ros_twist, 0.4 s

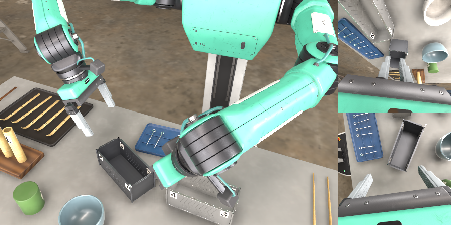R 635 -224 167, -2 36 -93, 100 4 -1, 110. L 744 5 168, -29 -43 -85, 84 -54 -1, 22. Camera 1092 133 646, -72 -26 -64, -34 94 1

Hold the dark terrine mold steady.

right_twist: {linear: {x: 0.017, y: 0.039, z: -0.065}, angular: {x: 0.16, y: 0.00, z: -0.69}}
right_gripper: {position: 0.110}
left_twist: {linear: {x: 0.020, y: -0.086, z: -0.046}, angular: {x: -0.22, y: 0.10, z: 0.44}}
left_gripper: {position: 0.022}
